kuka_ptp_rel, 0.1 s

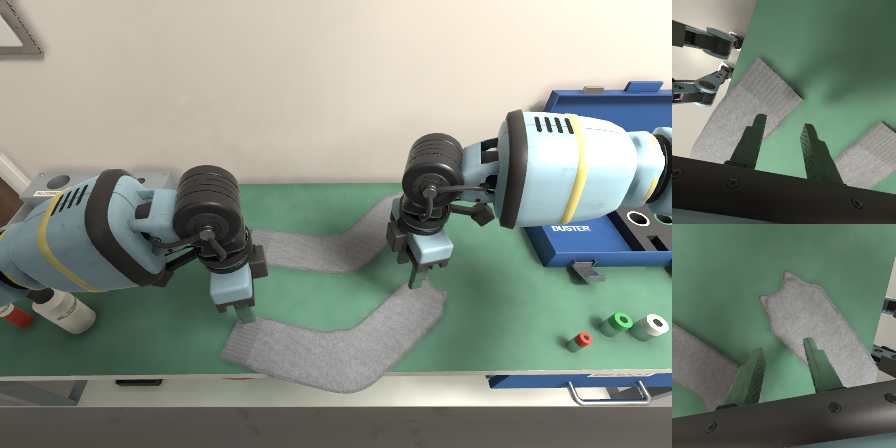R joints 105 31 -104 104 -91 78 -30, 433 -125 919, -7 -2 -100, -97 -23 7, 43. L joints 79 38 -74 118 -106 99 0, 373 141 917, -8 -1 -100, 97 23 -8, 39. Torso joints 477. Base. Head 0 50. Camera 141 0 1393, 64 0 -77, 0 -100 0

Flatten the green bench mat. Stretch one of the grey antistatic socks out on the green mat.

R: PTP_REL {A1 -0.56, A2 -0.16, A3 -0.24, A4 -0.38, A5 -0.53, A6 -0.41, A7 -0.10}
L: PTP_REL {A1 -0.51, A2 -0.08, A3 -0.36, A4 -0.33, A5 -0.71, A6 -0.49, A7 -0.24}
